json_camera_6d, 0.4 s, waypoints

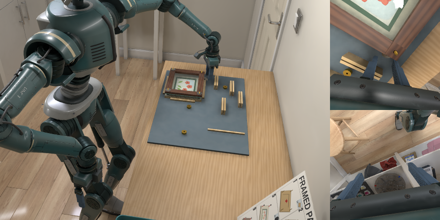R -261 286 1225, -4 79 61, 35 -56 75, 110. L 231 -181 1822, -3 79 61, -18 -61 77, 36. Base. Camera 1003, 4 -79 -61
{"right": {"position": [-0.261, 0.286, 1.225], "rotation": [-0.938, -0.240, 0.252, 0.346, -0.561, 0.752], "gripper": 0.110}, "left": {"position": [0.231, -0.181, 1.822], "rotation": [-0.984, 0.083, -0.160, -0.177, -0.609, 0.773], "gripper": 0.036}, "base": [0.000, 0.000, 0.000]}

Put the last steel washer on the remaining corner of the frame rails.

{"right": {"position": [-0.261, 0.286, 1.225], "rotation": [-0.938, -0.240, 0.252, 0.346, -0.561, 0.752], "gripper": 0.110}, "left": {"position": [0.226, -0.172, 1.829], "rotation": [-0.978, 0.100, -0.182, -0.205, -0.607, 0.768], "gripper": 0.036}, "base": [0.000, 0.000, 0.000]}
